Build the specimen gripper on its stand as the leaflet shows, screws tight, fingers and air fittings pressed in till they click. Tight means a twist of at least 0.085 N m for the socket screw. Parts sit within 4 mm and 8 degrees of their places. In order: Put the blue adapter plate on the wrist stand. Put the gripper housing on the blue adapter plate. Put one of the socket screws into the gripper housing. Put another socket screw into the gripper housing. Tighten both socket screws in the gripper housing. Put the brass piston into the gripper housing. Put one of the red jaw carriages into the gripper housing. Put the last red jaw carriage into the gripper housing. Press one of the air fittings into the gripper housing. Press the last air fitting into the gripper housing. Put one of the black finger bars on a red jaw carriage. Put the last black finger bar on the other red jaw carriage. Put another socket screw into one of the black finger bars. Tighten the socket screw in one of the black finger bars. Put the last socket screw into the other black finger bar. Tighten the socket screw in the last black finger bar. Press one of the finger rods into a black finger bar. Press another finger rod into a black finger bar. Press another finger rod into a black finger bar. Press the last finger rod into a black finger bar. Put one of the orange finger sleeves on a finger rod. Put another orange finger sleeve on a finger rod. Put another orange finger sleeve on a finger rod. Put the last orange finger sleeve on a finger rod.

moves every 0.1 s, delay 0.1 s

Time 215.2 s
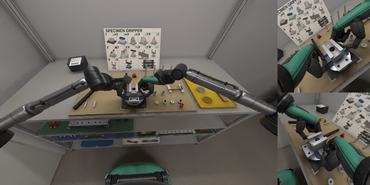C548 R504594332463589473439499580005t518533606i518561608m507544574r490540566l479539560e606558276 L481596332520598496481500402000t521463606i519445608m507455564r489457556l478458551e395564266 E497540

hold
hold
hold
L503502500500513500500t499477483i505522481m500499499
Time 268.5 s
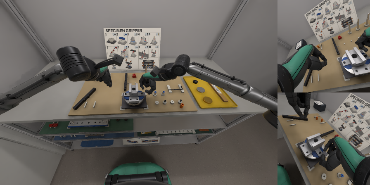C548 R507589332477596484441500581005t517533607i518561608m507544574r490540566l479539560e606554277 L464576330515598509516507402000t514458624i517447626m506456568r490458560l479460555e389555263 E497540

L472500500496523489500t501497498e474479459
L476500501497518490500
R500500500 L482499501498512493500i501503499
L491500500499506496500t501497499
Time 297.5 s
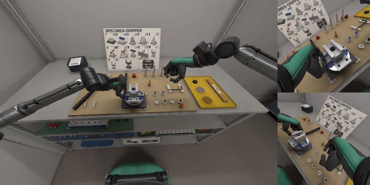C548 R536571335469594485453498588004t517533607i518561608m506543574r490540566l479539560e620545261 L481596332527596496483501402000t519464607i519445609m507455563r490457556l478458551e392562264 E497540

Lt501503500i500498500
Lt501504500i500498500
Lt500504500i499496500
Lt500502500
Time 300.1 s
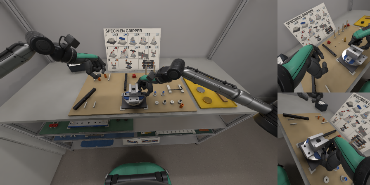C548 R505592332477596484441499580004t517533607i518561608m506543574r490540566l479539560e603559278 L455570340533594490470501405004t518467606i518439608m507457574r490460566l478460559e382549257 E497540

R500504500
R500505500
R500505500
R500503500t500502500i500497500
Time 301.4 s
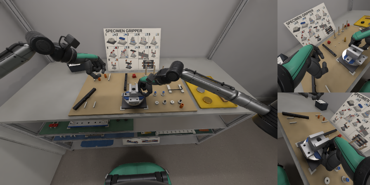C548 R505595332477596484441499580000t518536606i519555607m506543572r490540565l478539558e603560277 L455570340533594490470501405004t518467606i518439608m507457574r490460566l478460559e382549257 E497540

Rt503523484i505478483m500500497r500500497l501501498
Rm500500497l501500498
Rm500500497r500500497l500500498
Rm500500497r500500497l500500498
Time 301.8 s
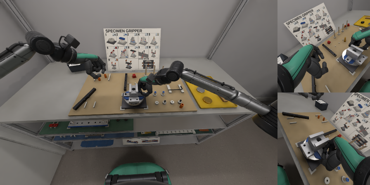C548 R505594332477596484441499580000t517537606i519555608m506543569r490540561l479540555e603560277 L455570340533594490470501405004t518467606i518439608m507457574r490460566l478460559e382549257 E497540

hold
Rm500500497r500501498l500501498
hold
R499501500
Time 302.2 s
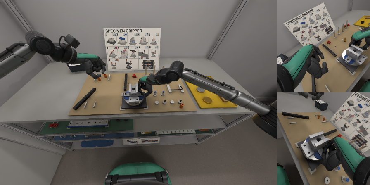C548 R505594332477596484441499580000t517537606i519556608m506544565r490540558l479540553e603560277 L455570340533594490470501405004t518467606i518439608m507457574r490460566l478460559e382549257 E497540

Rm500501499r500501499l500501499
hold
hold
Rm500501499r499501499
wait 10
R500501500501507500500
R501501500501513500500
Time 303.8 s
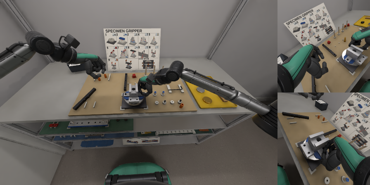C548 R504594333477596484441499580000t517537606i519555608m506545562r490542556l478542551e603560277 L455570340533594490470501405004t518467606i518439608m507457574r490460566l478460559e382549257 E497540

R501501500500510500500
hold
hold
R502501501500506500500
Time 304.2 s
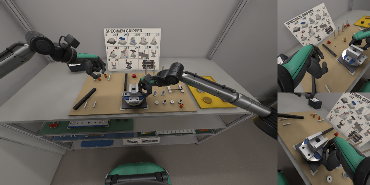C548 R505594333475596488451499587000t517537606i519555608m506545562r490542556l478542551e603560277 L455570340533594490470501405004t518467606i518439608m507457574r490460566l478460559e382549257 E497540

R502501501500511500500
R503501501500509499500
hold
L501500501
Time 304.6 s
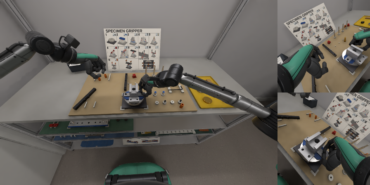C548 R505594333474596490460498592000t516537606i519556608m506545562r490542556l478542551e603561277 L455570340533594490470501405004t518467606i518439608m507457574r490460566l478460559e382549257 E497540

hold
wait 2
R501501501
R500501500t504518489i504482487r500501499
R500501499t501506497i501493496r500501500
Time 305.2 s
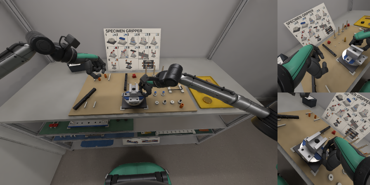C548 R505594333475596490460499592000t516537606i519556608m506545562r490542556l478542551e603561277 L455570340533594490470501405004t518467606i518439608m507457574r490460566l478460559e382549257 E497540

R501501498t500499500i500501500r500499500
Rt500498500r500499500
Rt500497500i500502500
Rt500496500i500502500
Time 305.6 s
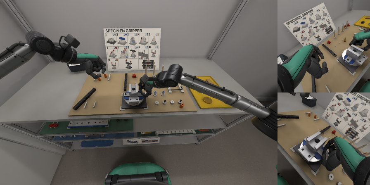C548 R505595332475596490461499592000t516536606i519557609m506545562r490541556l478542551e603561276 L455571340533594490470501405004t518467606i518439608m507457574r490460566l478460559e382549257 E497540

Ri500504500
R500499500
hold
Rm500499505r500499504l500499503
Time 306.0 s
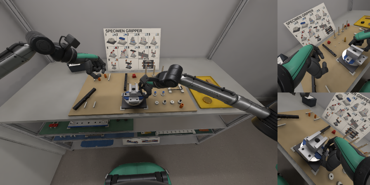C548 R505595332475596490461499592005t516533606i519561609m506545562r490541556l478542551e603561276 L455570340533594490470501405004t518467606i518439608m507457574r490460566l478460559e382549257 E497540

Rt501500500i499500499m500499506
R500500500500496500500m500500506r500499507l501497504
R500500500500488500500t501500501m500500506l501498503
R500499500500487501500m500499505r500500504l501499503
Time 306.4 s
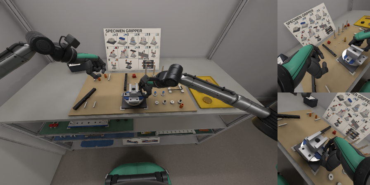C548 R505595332476596489456499590005t517533606i518561608m506544569r490540562l479539555e603561276 L455570340533594490470501405004t518467606i518439608m507457574r490460566l478460559e382549257 E497540

R500499501m500499504r500500502
R500500500499498500500m500500502r500500502l500500502
hold
R500500500500500500500l500500502
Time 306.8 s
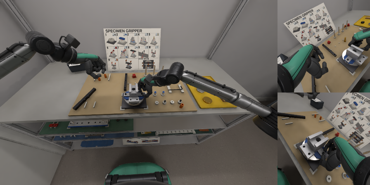C548 R505595332476596486448499585005t517533607i518562608m506543573r490540566l479539558e603560277 L455570340533594490470501405004t518467606i518439608m507457574r490460566l478460559e382549257 E497540

R500500500m500500501
hold
Rt500505500i500495500
R499500501
Ri501495500
Rt500500499i501495500
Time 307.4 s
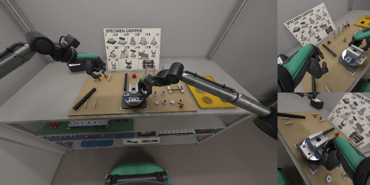C548 R505595332476596486448499585000t517536607i518558608m506543574r490540566l479539560e603560277 L455570340533594490470501405004t518467606i518439608m507457574r490460566l478460559e382549257 E497540

Rt500497499i500495500
Rt501502497i501496497m500500499l500500499
Rt502512493i503488491m500500497r500500498l501501498
Rt503521487i505481485r500500497l501500497
Rt503522485i505479483m500500497r500500497l501500497
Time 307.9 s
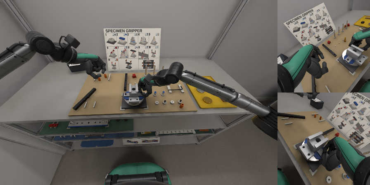C548 R504595332476596486448499585000t518536605i519555608m506543573r490540566l479539559e603560277 L455571340533594490470501405004t518467606i518439608m507457574r490460566l478460559e382549257 E497540

Rt503523485i505477482m500500497r500500497
Rm500500497r500500497l501500498
Rm500500497r500500497l500500498
Rt503523484i505477481m500500497r500500497l500500498
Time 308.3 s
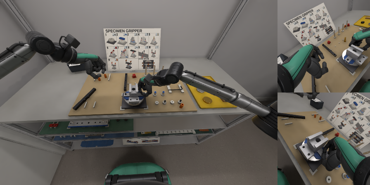C548 R505594332476596487448499585000t518536606i519555609m507544569r490540562l479539556e603560277 L455571340533594490470501405004t518467606i518439608m507457574r490460566l478460559e382549257 E497540

hold
Rm500500497r500501497l500501498
hold
hold
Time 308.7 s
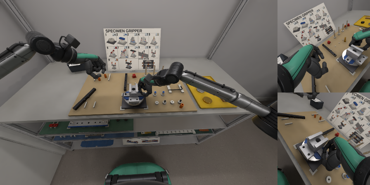C548 R505594332476596487448499586000t518537606i519555609m507544565r490540558l479540553e603560277 L455571340533594490470501405004t518467606i518439608m507457574r490460566l478460559e382549257 E497540

Rm500501498r500501499l500501499
hold
hold
Rr499501499l500501499
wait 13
R501501500500508500500e501498500
R503501500500514500500
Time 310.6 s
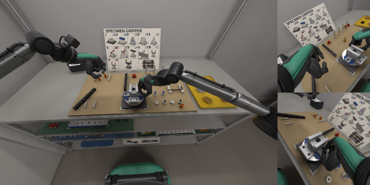C548 R505594332476596487449499586000t518536606i519555609m507545563r490542556l478542551e603560277 L455571340533594490470501405004t518467606i518439608m507457574r490460566l478460559e382549257 E497540

R503501500500511500500
hold
hold
R503501501500505499500
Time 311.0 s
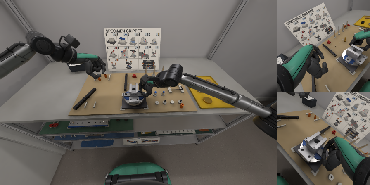C548 R505595332474596490460499592000t517537606i519555609m507545563r490542556l478542551e604560277 L455571340533594490470501405004t518467606i518439608m507457574r490460566l478460559e383549257 E497540

R504501501500509499500
R504501501500508500500
hold
hold
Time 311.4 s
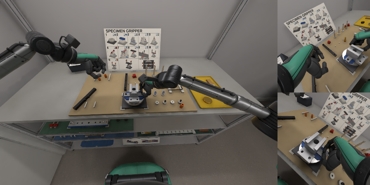C548 R505594332473596492468499595000t517537606i519556609m507545563r490542556l478542551e603561277 L455571340533594490470501405004t518467606i518439608m507457574r490460566l478460559e383549257 E497540

R505501501500505500500
R505501501500510500500
R505501501500508499500
hold
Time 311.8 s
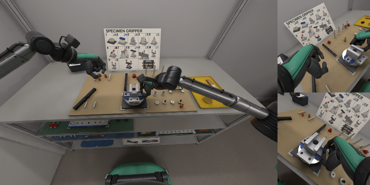C548 R505594332473596494476499597000t517537606i519556609m507545563r490542556l478542551e603562277 L455571340533594490470501405004t518467606i518439608m507457574r490460566l478460559e383549257 E497540

hold
R505501501500506500500
R505501500500510500500
hold
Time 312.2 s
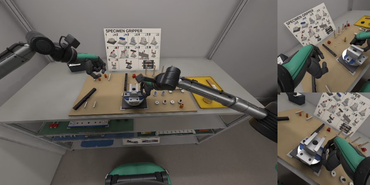C548 R505595332473596496481499598000t517537606i519556609m507545563r490542556l478542551e602562277 L455571340533594490470501405004t518467606i518439608m507457574r490460566l478460559e383549257 E497540

R504501501500503500500
hold
hold
R501501500
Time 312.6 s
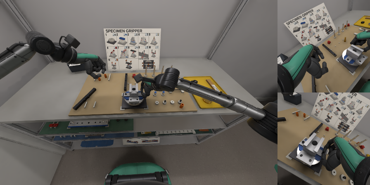C548 R505595332472596497485499599000t517537606i519556609m507545563r490542556l478542551e601563277 L455571340533594490470501405004t518467606i518439608m507457574r490460566l478460559e383549257 E497540

R499501500t503518489i504481486r500501500
R499501499t501507497i501493496
R500501498t500499500i500501500r500499500
R500501498t500498500r500499500
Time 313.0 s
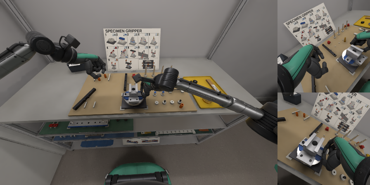C548 R505594332472596497485499599000t517537606i519556609m507545563r490543556l478542551e600563277 L455571340533594490470501405004t518467606i518439608m507457574r490460566l478460559e382549257 E497540

Rt500497500i500502500
Rt500496500i500502500
Rt501496500i500504500
Rt501498500
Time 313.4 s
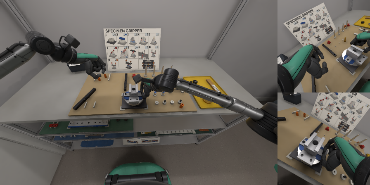C548 R505595332472596497486499599003t517533606i519559609m507545563r490541556l478542551e601563277 L455571340533594490470501405004t518467606i518439608m507457574r490460566l478460559e382549257 E497540

Ri500503500
R500498500
R501491500
R504482501m500499503r500499502l500499501
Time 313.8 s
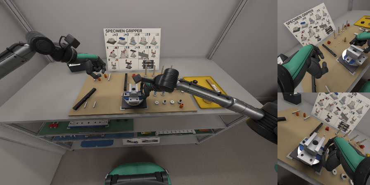C548 R505594332472596497486499599006t517532606i519562609m507545563r490541556l478542551e601563277 L455571340533594490470501405004t518467606i518439608m507457574r490460566l478460559e382549257 E497540

R511473501t500501500i500499499m500500506r500499504l501497503
R517469501m500500506l500499504
R516474500i499499499m500500506r500500506l501499503e511484498
R512482501m500499505l500501504
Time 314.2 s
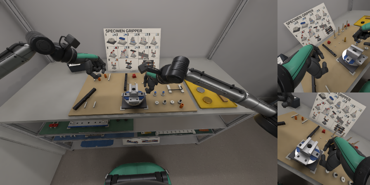C548 R510583332472596497486499599005t518533606i519562608m507544569r490540560l478540554e604559277 L455570340533594490470501405004t518467606i518439608m507457574r490460566l478460559e382549257 E497540

R506491501m500500504r500500504l501499504
Rl501499504
Rr500500502
hold
Rt500500501
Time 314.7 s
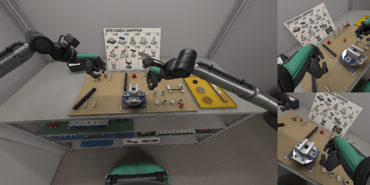C548 R512580332473596497486499599004t518533606i518561608m507544574r490540565l479539559e606555276 L455570340533594490470501405004t518467606i518439608m507457574r490460566l478460559e382549257 E497540

Rt500497505i499504506
Rt500485514i497517515
Rt500470518i497533516
Rt501464512i499534509
Rt499472503i500525500
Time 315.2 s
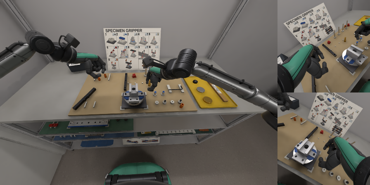C548 R512580332473596497486499599029t518518621i515581624m507544574r490540566l479539560e606555276 L455570340533594490470501405004t518467606i518439608m507457574r490460566l478460559e382549257 E497540

Rt498484498i501511498
Rt497493498
hold
Rt499506501i500497501
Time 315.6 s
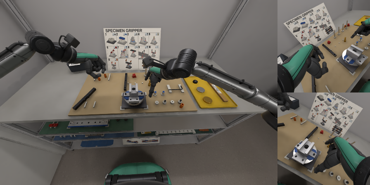C548 R512580332473596497486499599070t516489623i515605624m507544574r490540566l479539560e606555276 L455570340533594490470501405004t518467606i518439608m507457574r490460566l478460559e382549257 E497540

R501500501500500499500t500512501i500492501
R501500504t500515501i500489501
R501501506500499499500t500512500i500488500
R501502507500498498500t500512500i500487500
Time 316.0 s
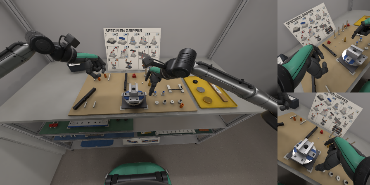C548 R512580333473596497485499599055t515500625i515597625m507544574r490540566l479539560e606555277 L455570340533594490470501405004t518467606i518439608m507457574r490460566l478460559e382549257 E497540

R501502509500498497500t500513500i500487500
R502502511501499497500t500513500i500487500
R502503513501498497500t500511500i500488500
R502504514501497496500t500509500i500488500
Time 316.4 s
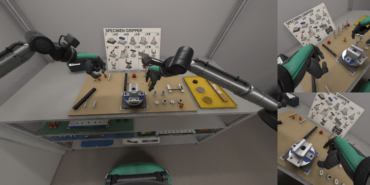C548 R513581337477597497483499599031t515515625i515580625m507544574r490540566l479539560e604555278 L455570340533594490470501405004t518467606i518439608m507457574r490460566l478460559e382549257 E497540

R503504514501497496500t500508500i500489500
R503504515501498496500t500509500i500491500
R503504516501498496500t501510498i501490498r500500499l500500499
R503504517501498496500t500501500i500499500r500500501l500501500
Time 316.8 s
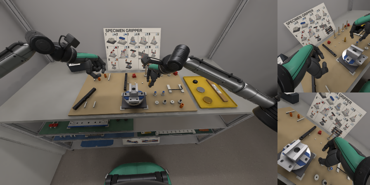C548 R514583343483598497479499598014t515526625i515566625m507544574r490540566l479539560e602555281 L455570340533594490470501405004t518467606i518439608m507457574r490460566l478460559e382549257 E497540

R503505517501498496500t500501500i500499500r500500501
R503505516501498496500t501515495i502486495m500500498r500500498l500500499
R503504516501497496500t500501500i499500500m500500501r500500499l500499500
R503504516502497496500t500506498i500495499m500499500l500500499
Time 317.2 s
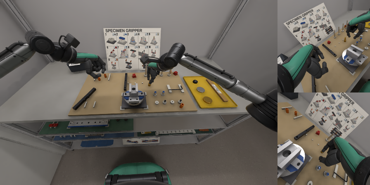C548 R516585351489599498476500597003t516534623i516559624m507544573r490540566l479539559e598555283 L455570340533594490470501405004t518467606i518439608m507457574r490460566l478460559e382549257 E497540

R503504516502498496500t499492503i498508503m500500501r500500501l500500501
R503505516501498496500
R502504514501497497500
R502504513501498497500t500498500
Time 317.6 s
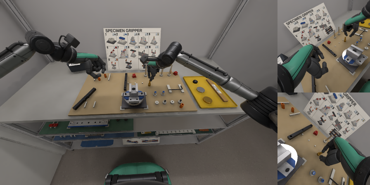C548 R517587358495600499472500596005t515533624i515561625m507544574r490540566l478539559e595555286 L455570340533594490470501405004t518467606i518439608m507457574r490460566l478460559e382549257 E497540

R502504511502498497500i500501500l501500500
R501504509502498497500
R502504506e498497502
R501505504
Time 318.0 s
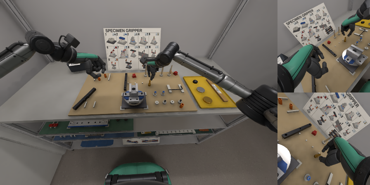C548 R518588363500600501468499595007t515531624i515563625m507544574r490540566l479539560e593555287 L455570340533594490470501405004t518467606i518439608m507457574r490460566l478460559e382549257 E497540

R501505501
R500504500
hold
hold
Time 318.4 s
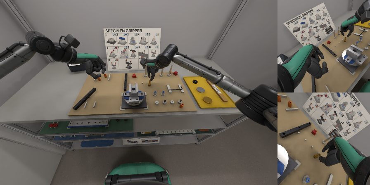C548 R518591364500600501468499595008t515531624i515563625m507544574r490540566l479539560e593555288 L455570340533594490470501405004t518467606i518439608m507457574r490460566l478460559e382549257 E497540

hold
R500506499
R500513499
R501515500
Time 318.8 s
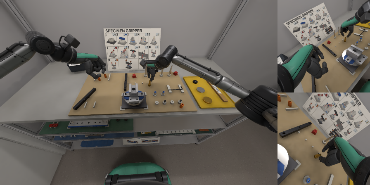C548 R518593364500600501468499595008t515531624i515563625m507544574r490540566l479539560e593555287 L455570340533594490470501405004t518467606i518439608m507457574r490460566l478460559e382549257 E497540

R500512500
R500507500
hold
hold
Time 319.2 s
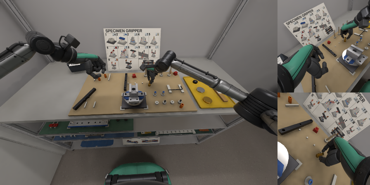C548 R518597364500600501469499595008t515531624i515563625m507544574r490540566l479539560e592557287 L455570340533594490470501405004t518467606i518439608m507457574r490460566l478460559e382549257 E497540

Rt500502500i500498500
Rt500505500i500496500
Ri500496500
Rt500504500i501495500
Rt500504500i501495500
Rt500501500i500499500
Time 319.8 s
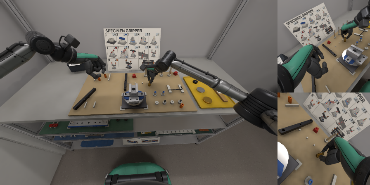C548 R518597364500600501469499595002t515535624i516559626m507544574r490540566l479539560e592557287 L455570340533594490470501405004t518467606i518439608m507457574r490460566l478460559e382549257 E497540

Rt500505498i500496498m500500499r500500499l500500499
Rt501510496i501491496m500500497r500500497l500500497
R500499499l501500497
R500494499i502491497m500500497r500500497
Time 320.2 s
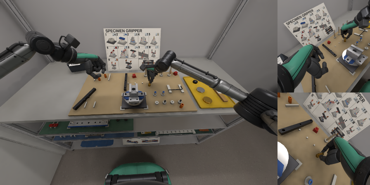C548 R518597364500600501469499595000t515536624i516558625m507544573r490540565l479539558e592557287 L455570340533594490470501405004t518467606i518439608m507457574r490460566l478460559e382549257 E497540

R500488500m500500497r500500497l501501498
R500486500m500500497l500500498
R500488500i501491497m500500497r500500497l500500498
R500492500m500500497l500500498
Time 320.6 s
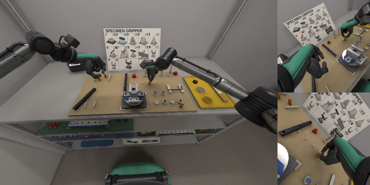C548 R518593364500600501469499595000t515536624i517557625m507544569r490540561l479540555e592556287 L455570340533594490470501405004t518467606i518439608m507457574r490460566l478460559e382549257 E497540

Rm500500497r500501497l500501498
hold
Rm500500497r500501498l500501498
R500498500 L498499499
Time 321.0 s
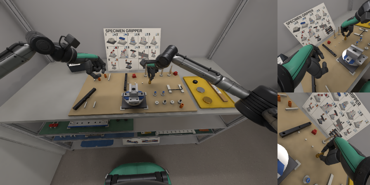C548 R518591364500600501469499595000t515536624i516557625m507544565r490541558l479540553e592555287 L455570340533594490470501405004t518467606i518439608m507457574r490460566l478460559e382549257 E497540

R500490500 L489499496500504500500
R500478500m500501499r499501499l500501499 L478498492500509500500
R500465499 L465497488499514500500
R499456498e499481507 L455496484499517500500
